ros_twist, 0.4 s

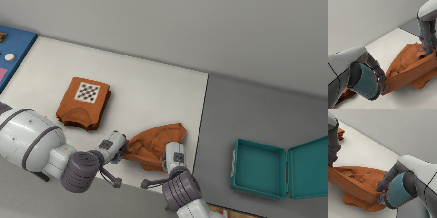R 579 -399 110, 10 10 -99, 99 -3 10, 0, tips 20 45 154, 33 63 155, 6 62 155. L 577 -225 112, 9 -12 -99, -99 12 -10, 0, tips 23 -52 150, 29 -72 154, 6 -69 153. Base. Camera 311 -360 986, 48 1 -88, 15 -99 7

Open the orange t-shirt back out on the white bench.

right_twist: {linear: {x: -0.046, y: -0.002, z: -0.081}, angular: {x: 0.00, y: -0.04, z: 0.00}}
right_gripper: {position: 0.000}
right_thumb: {thumb_x: 0.000, thumb_y: 0.000, thumb_z: 0.000}
right_index: {index_x: 0.000, index_y: 0.000, index_z: 0.000}
right_middle: {middle_x: 0.000, middle_y: 0.000, middle_z: 0.000}
left_twist: {linear: {x: -0.048, y: 0.000, z: -0.081}, angular: {x: 0.00, y: -0.04, z: 0.00}}
left_gripper: {position: 0.000}
left_thumb: {thumb_x: 0.000, thumb_y: 0.000, thumb_z: 0.000}
left_index: {index_x: 0.000, index_y: 0.000, index_z: 0.000}
left_middle: {middle_x: 0.000, middle_y: 0.000, middle_z: 0.000}
cmd_vel: {linear: {x: 0.000, y: 0.000}, angular: {z: 0.000}}
